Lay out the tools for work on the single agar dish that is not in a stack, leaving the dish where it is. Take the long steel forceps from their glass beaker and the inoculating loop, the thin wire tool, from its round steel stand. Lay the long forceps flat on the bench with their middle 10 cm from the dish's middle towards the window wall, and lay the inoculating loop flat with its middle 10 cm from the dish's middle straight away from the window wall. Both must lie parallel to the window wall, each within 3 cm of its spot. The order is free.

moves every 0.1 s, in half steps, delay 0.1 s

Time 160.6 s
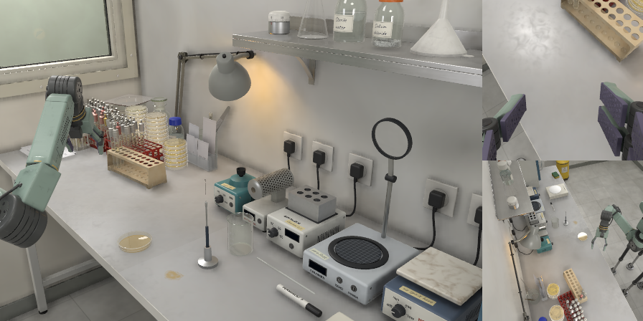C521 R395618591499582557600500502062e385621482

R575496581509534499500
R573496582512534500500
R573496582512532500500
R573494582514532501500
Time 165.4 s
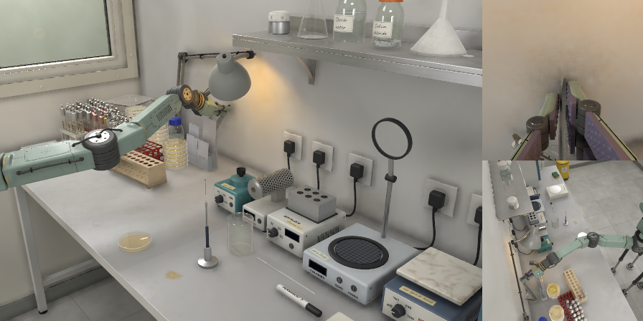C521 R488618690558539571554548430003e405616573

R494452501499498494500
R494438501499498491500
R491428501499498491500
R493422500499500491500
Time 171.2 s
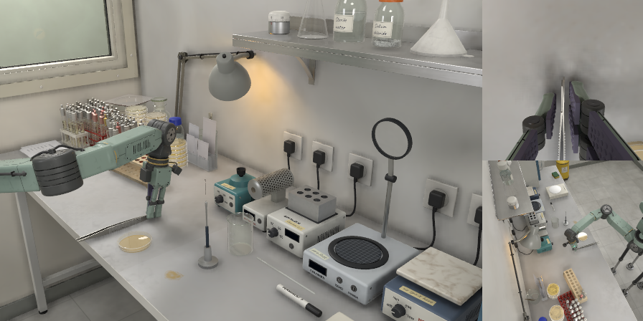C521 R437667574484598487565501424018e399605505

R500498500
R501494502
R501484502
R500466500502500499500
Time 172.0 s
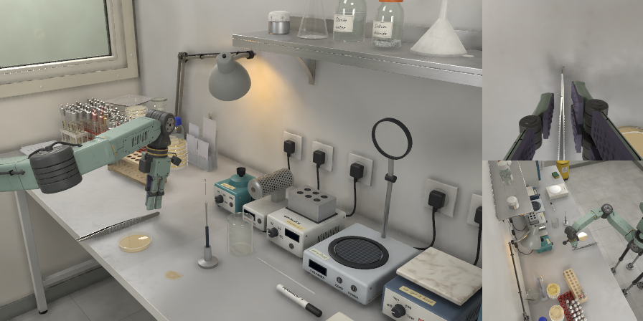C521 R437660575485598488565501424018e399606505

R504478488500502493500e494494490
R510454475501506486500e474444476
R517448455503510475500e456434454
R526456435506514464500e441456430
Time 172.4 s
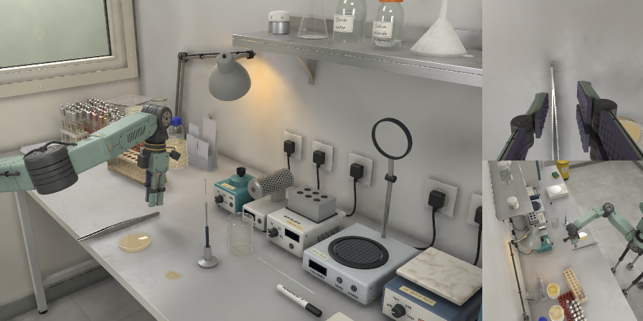C521 R440651567499600490560493420030e394599499

R531468420509516457500e433494410
R535476411512520451500e424512403
R537478407514524449500
R537478407516526450500
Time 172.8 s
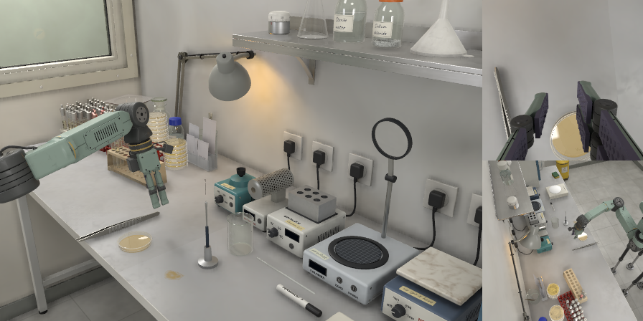C521 R448645547534594497541482410030e377599479

R536480410517526452500
R535480408520528453500
R534480409523528453500
R532478410524528455500
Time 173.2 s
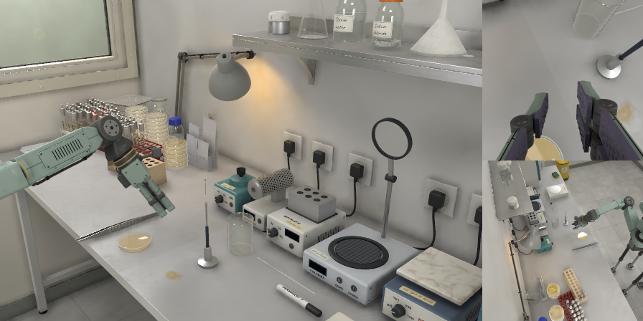C521 R455641527565576500515487402030e357608463

R529480421523526460500
R526484431520524464500
R517490452515516475500e467562485
R511494468511510484500e484556493
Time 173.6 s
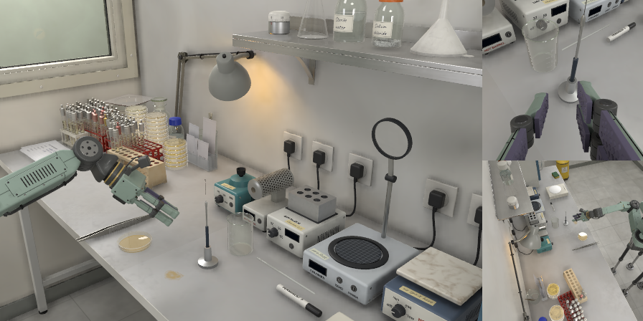C521 R460638515580560498499498400030e345621457

R507496484505506492500e495532496
hold
hold
R500500500500500500500
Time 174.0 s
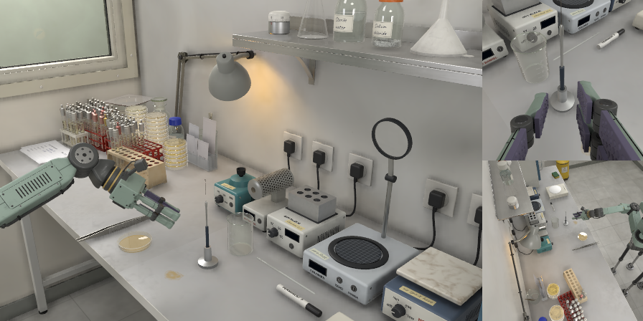C521 R461637513582557498497501400030e345625457

R500502500500500500496
R507506500
R519512500
R538522500
R552532501
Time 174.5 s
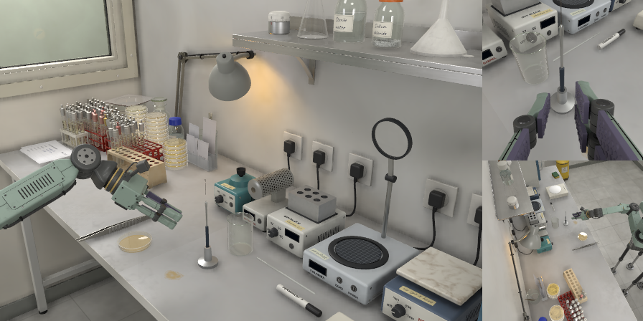C521 R464639513582557498497501400026e348627458

R558536500
R557536498
R550532498
R538526500
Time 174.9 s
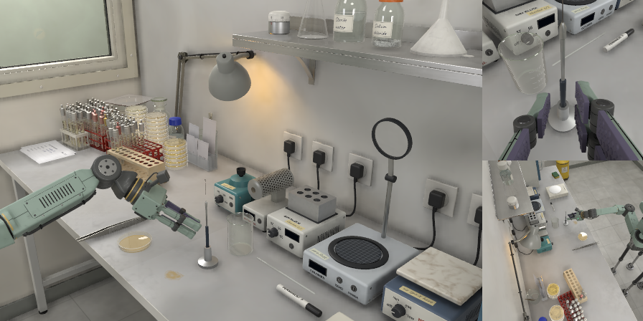C521 R477648513582558498497501400026e356631461

R523516500
R513510499
R509504499
R503502501
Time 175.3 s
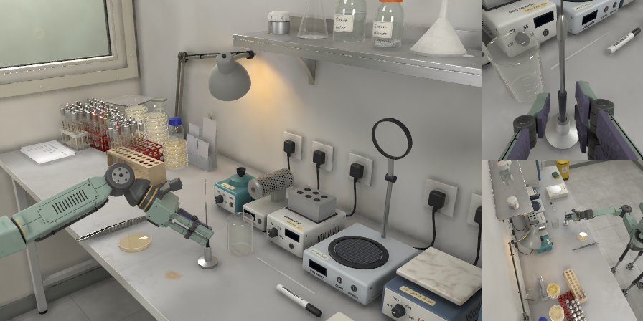C521 R481650512582557498497501400026e359632462

hold
R500500500498500501474
R500500500
hold
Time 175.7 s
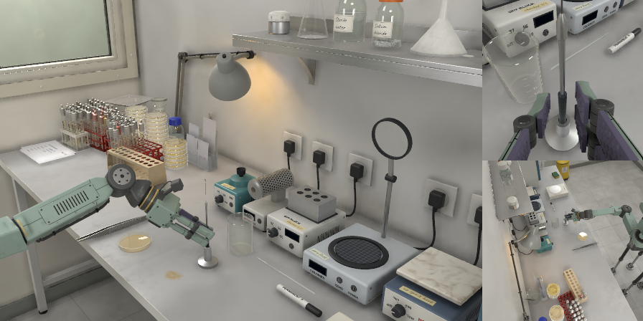C521 R481650513582558497497500400022e359632462

hold
hold
hold
R500498500
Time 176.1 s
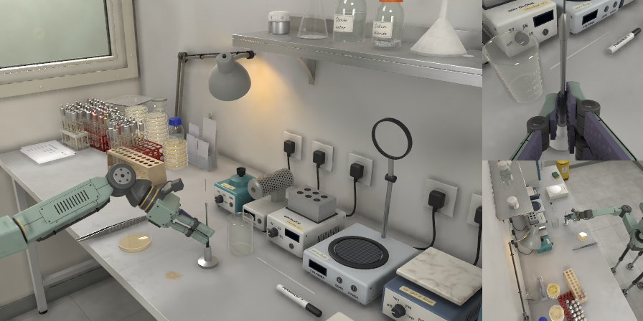C521 R481650512582558497497500400007e359632462

R500492500
R500484500
R500468500
R500452500e502468499
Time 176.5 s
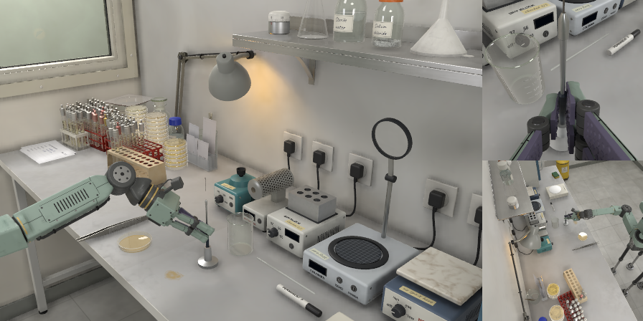C521 R481648512582558497497500400006e359630462

R500446500e502464499
R500448500
R500458500
R500470500
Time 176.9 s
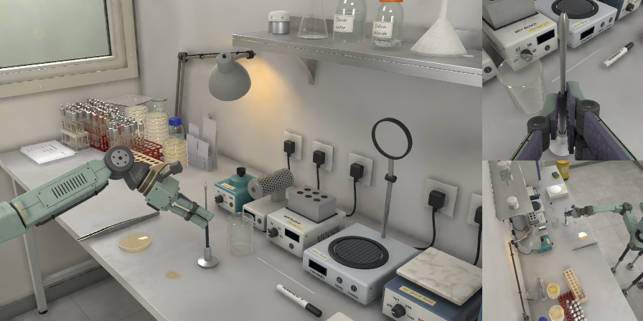C521 R481636513582558497497500400006e360623463

R500486500501500497500
R500496500
hold
hold
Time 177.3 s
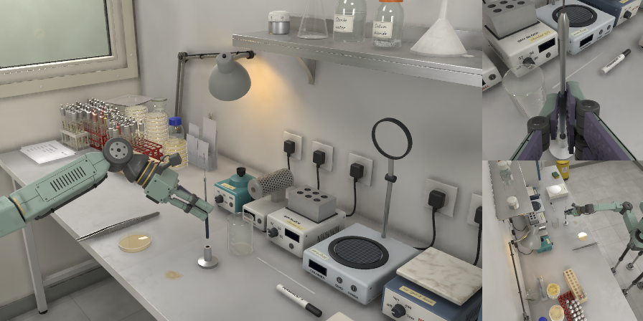C521 R481634513582557497497500400006e360622463

R498502501505502501500
R497504502512506504500
R492506502523510507500
R487508506533516508500
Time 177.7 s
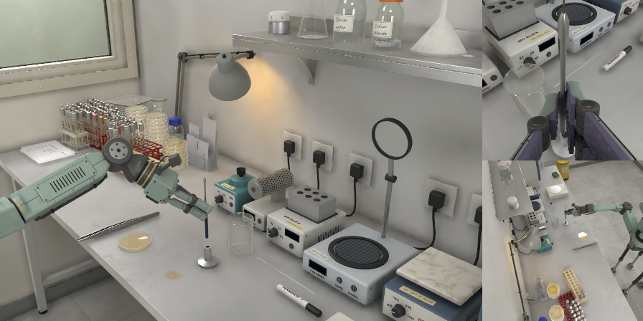C521 R480635513580560500492510401006e360624463

R485508507541522513500
R484512508547526516500e504518502
R482514509550530516500
R479514508548532517500
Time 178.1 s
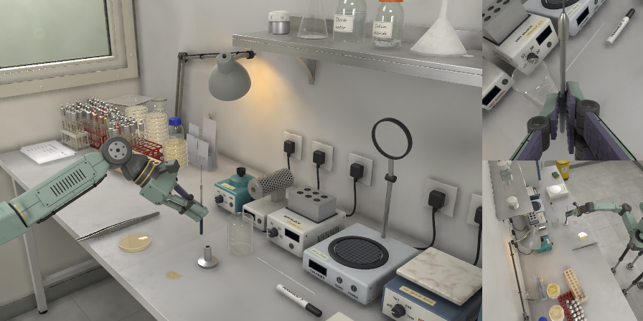C521 R476637515574566506471540413006e361629463

R482512509547534520500
R482512509546534521500
R481512507544536522500
R481514507542536523500
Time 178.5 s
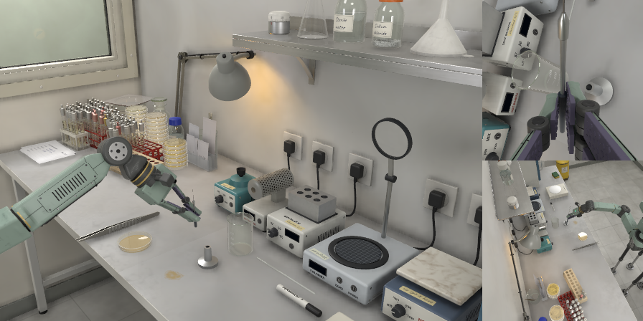C521 R472640516566574512444560442006e363633464

R482512509542538523500
R482512509540538523500
R481512507538538524500
R481512507537540526500
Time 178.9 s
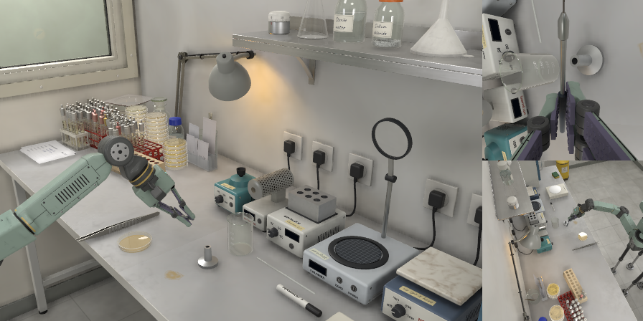C521 R468642518557580519422560481006e364636466

R482512509536540528500
R482512509533540527500
R483512506531542528500
R483512506530544531500
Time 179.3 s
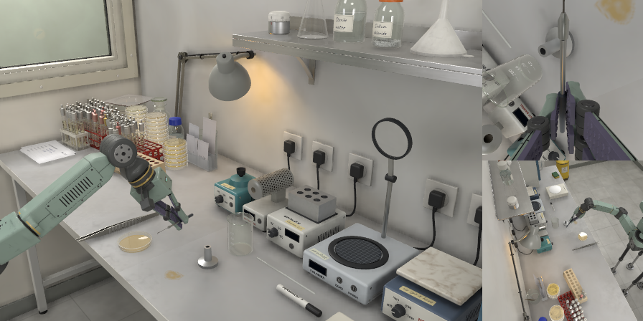C521 R464645520548585523412545517006e366637467

R481512507529546532500
R482514509528546530500
R482518509525542529500
R481528507522540529500
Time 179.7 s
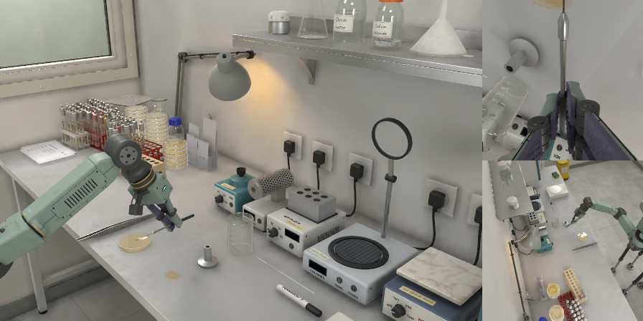C521 R460648522535589529419514557006e368638469

R481540507517532525500
R481550507513526520500
R485556507508518514500
R489554505505510509500e495554510
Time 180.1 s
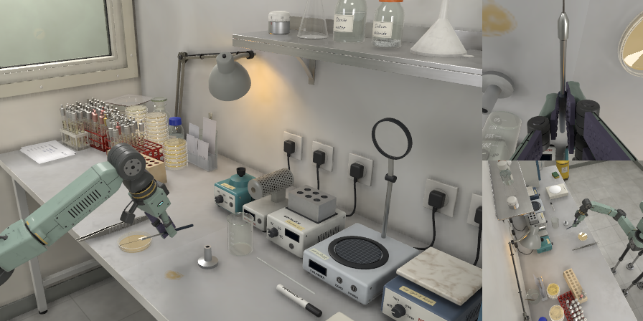C521 R456659523527591532432495573006e367644469

R492542502503504505500e498552513
R497530502
R500518500
R500512500
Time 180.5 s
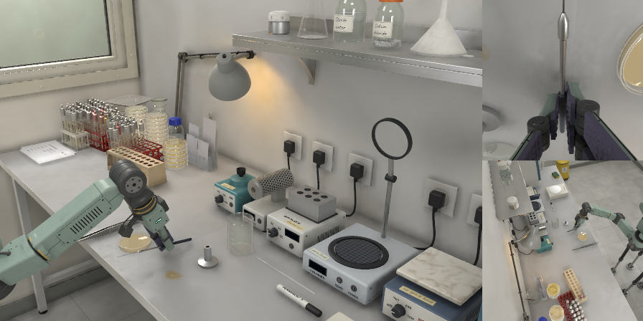C521 R455666523526591532433493574006e366652471

R500506500500502500500
hold
hold
R500500500500500500510
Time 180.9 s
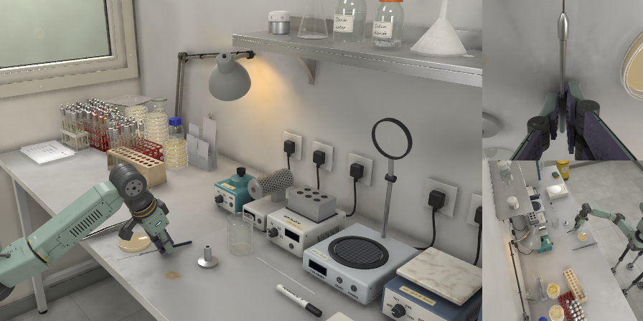C521 R455667523526591532434493575006e366652471

hold
hold
hold
R500498500
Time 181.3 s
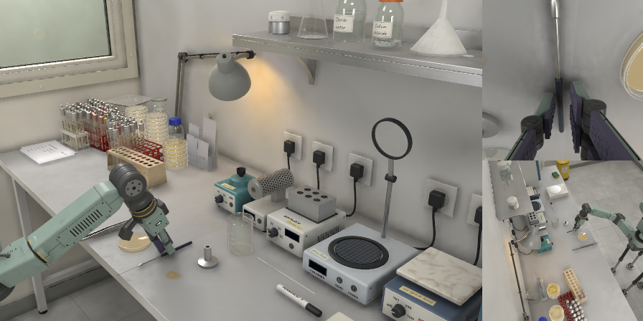C521 R455667523526591532434493575017e366652471

R500492500
R499482498499498498500
R498468497497496495500
R494452494496496490540
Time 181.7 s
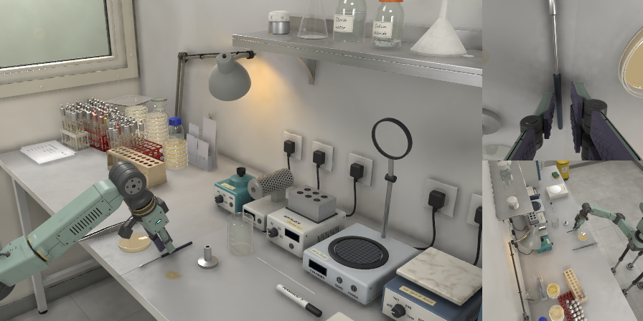C521 R455663523527591532433495574017e366650470

R490438495494494487540
R487428494491492482540
R486422492488490477540
R485422491484490474537
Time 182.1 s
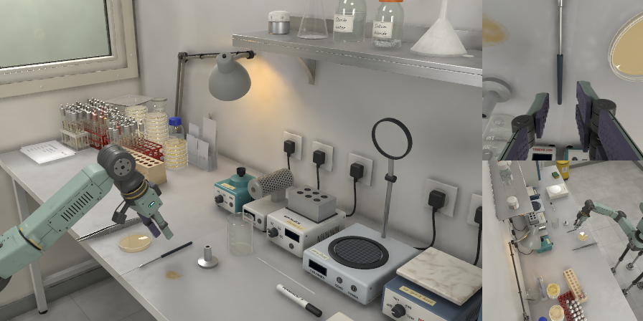C521 R452650522536589528429506571037e364644467

R486428492485490476500
R487438494487492480500
R491458496492496486500
R495474499495498491500
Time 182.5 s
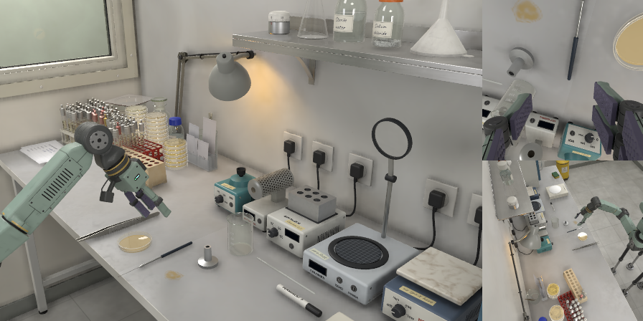C521 R449635520549584522428525564069e361638464

R497488499498498497500
R500496500
hold
hold
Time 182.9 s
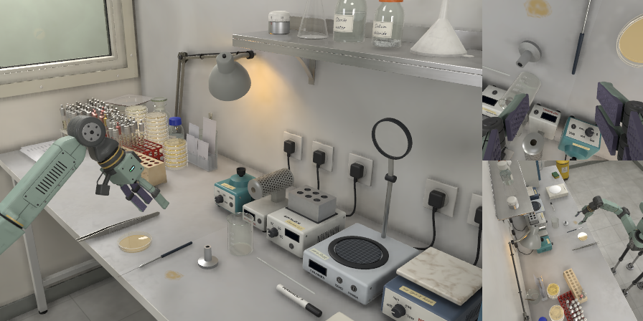C521 R449633520551583521428528563069e361637464

hold
hold
hold
hold
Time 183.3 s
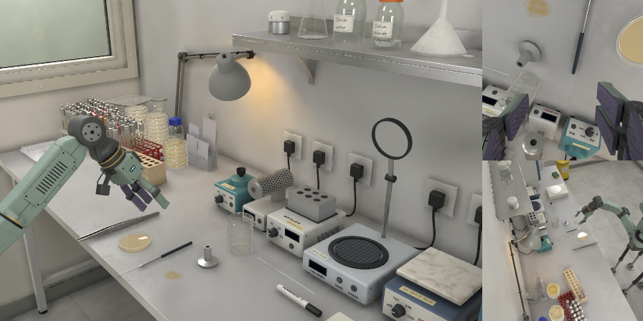C521 R449633520551584521428528563069e361637464

hold
hold
hold
